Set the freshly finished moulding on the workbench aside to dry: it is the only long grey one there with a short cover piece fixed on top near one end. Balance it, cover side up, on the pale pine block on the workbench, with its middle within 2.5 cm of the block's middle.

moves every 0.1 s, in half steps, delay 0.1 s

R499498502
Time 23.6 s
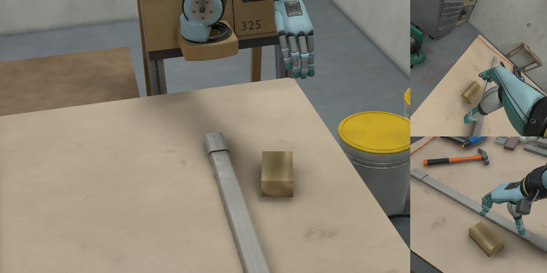C531 R544663594500600500518500402096t515488623i521606624m504606625r487607622l472604602e513564700

R495502492500496500500t500503501i500497501m500496500r500496500l500497501
R486510475500490500500t500507501i500493501m500493500r500493500l500495503
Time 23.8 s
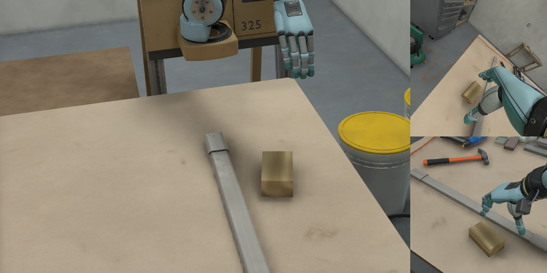C531 R544663594500600500518500402096t515489623i521605624m504605625r487605622l472603603e513564700

R476516461500484500500t500510501i500490501m500490500r500491500l500493504e496506454
R471520453501478498500t500511500i500490500m500490500r500490500e492508443
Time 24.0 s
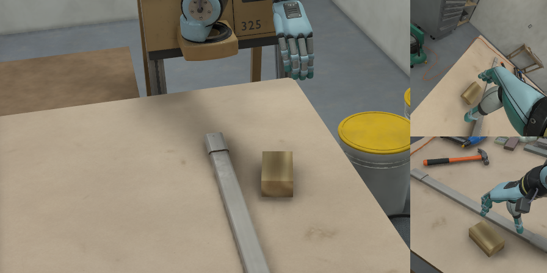C531 R543664591500600500522501402088t515495624i521598626m504599625r488599622l472599605e512565697

R470520450501474498500t500510500i500491500m500489500r500490500l501494503e489510438
R471520448501472498500t500506501i500498500m500498500r500494500l501495502e488512436
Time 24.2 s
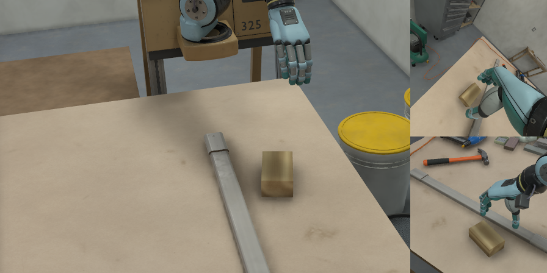C531 R540667585500600501530501405072t515503624i521590626m504591625r488591622l472595607e512565692

R468522443501468498500t500502500m500499500r500499500l501500500e489516427
R466526438501462498500t500502500i500498500m500498500r500498500l500499500
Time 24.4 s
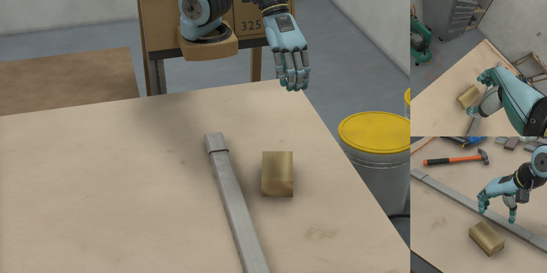C531 R537669581500600502539502408072t515504625i521592626m504592625r488591622l473594608e511566686

R463528434501456498500t500510500i500494500m500496500l499498501
R463528434500454496500t501523498i500488500m500493499
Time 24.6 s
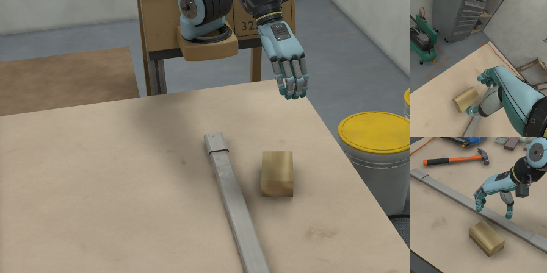C531 R535671577500600502547502412066t515507625i521589626m504589625r488589622l473592608e510568679

R464528437500452496500t500498500i500500499m500499500l500498501
R463528439501452496500i500503500
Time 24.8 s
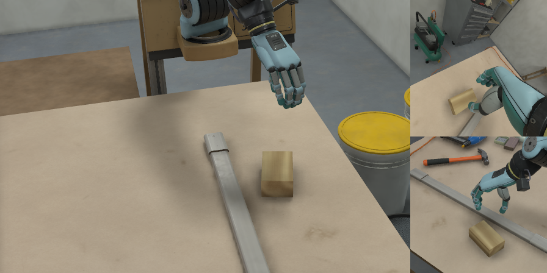C531 R532673571501600503558502419051t516518624i521583625m504586625r488589622l472591609e509571671

R466530442501452496500i500505500
R468530443501452498500
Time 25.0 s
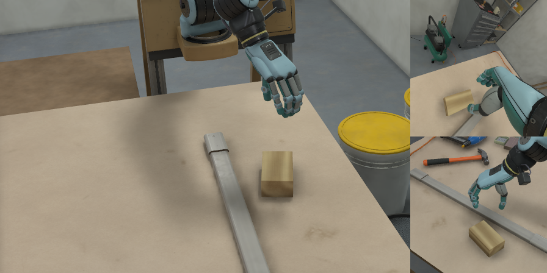C531 R530676566501600503569502428066t515507625i521588625m504588625r488589622l472590609e507574664

R468530445501454498500
R468530445501454498500
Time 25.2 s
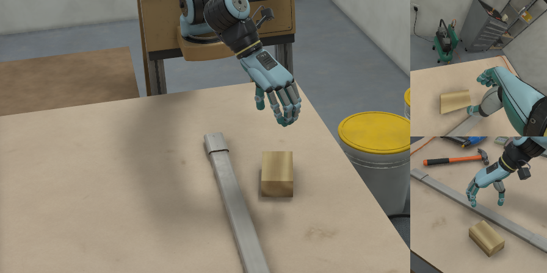C531 R527678562501600504578502438067t515506625i521588625m504588625r488589622l472590609e506578656

R469530445503454497500
R469532445503454497500
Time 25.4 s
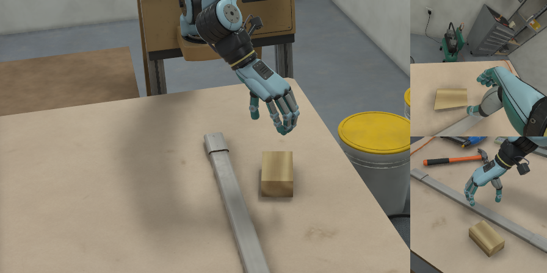C531 R525681557501600505586501448067t515506625i521588625m504588625r488589622l472590609e504583649

R469534445503454497500
R467536447501454498500
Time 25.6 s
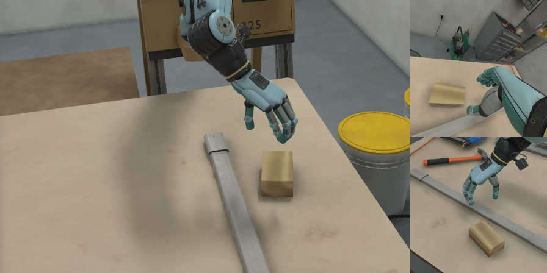C531 R522684552501600506592501460067t515506625i521588625m504588625r488589622l472590609e502589641

R468538445501454498500
R468540445501452498500
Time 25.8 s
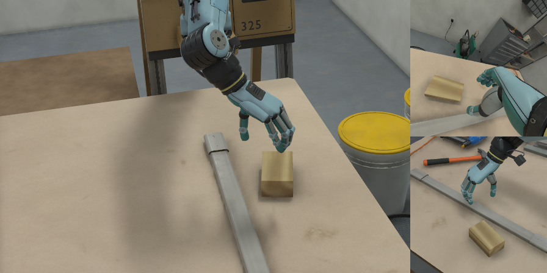C531 R520687548501600506596501473067t515506625i521588625m504588625r488589622l472590609e499595634

R467544440503452497500
R465548440503454497500
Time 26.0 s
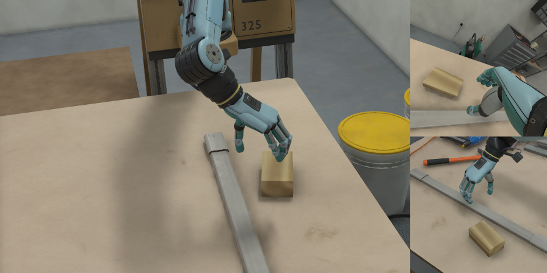C531 R516691541500600507599500490067t515506625i521588625m504588625r488589622l472590609e497603627

R462558436503454497500
R461564434501456498500
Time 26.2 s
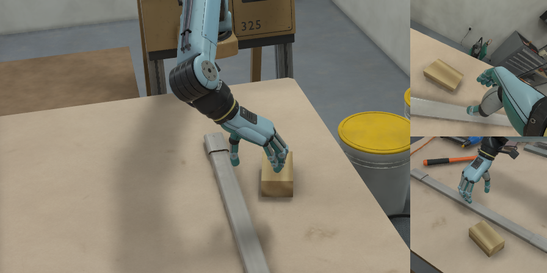C531 R514695537500600508600500499067t515506625i521588625m504588625r488589622l472590609e494614620

R461574434501462498500
R464578437501474498500
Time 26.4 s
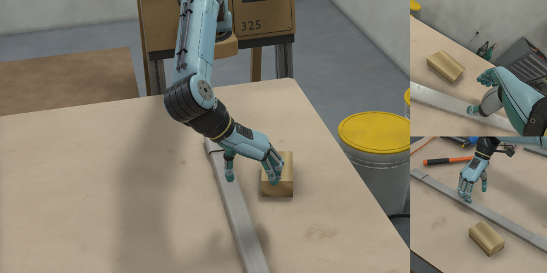C531 R510702530500600509599499513067t515506625i521588625m504588625r488589622l472590609e491629613

R472572451500486500500
R479560464
